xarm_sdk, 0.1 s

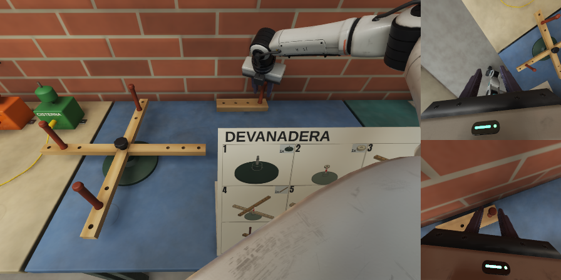R 582 -548 74, 25 -43 -86, -86 -51 1, 42. L 381 330 345, 0 0 -100, 53 -85 0, 54. Base. Head -31 48. Camera 138 -41 502, 57 -34 -74, -52 -86 0
right.set_servo_cartesian([581.7, -548.5, 74.2, 179.6, -30.2, -59.0])
right.set_gripper_position(277)
left.set_servo_cartesian([380.6, 329.5, 344.5, 179.9, -0.1, 32.2])
left.set_gripper_position(361)
base.move(0.0, 0.0, 0.0)
head.move(-31.0, 48.1)

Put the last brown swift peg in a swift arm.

right.set_servo_cartesian([581.7, -548.8, 74.0, 179.8, -30.3, -59.1])
right.set_gripper_position(11)
left.set_servo_cartesian([380.4, 329.8, 344.5, 179.8, -0.1, 32.2])
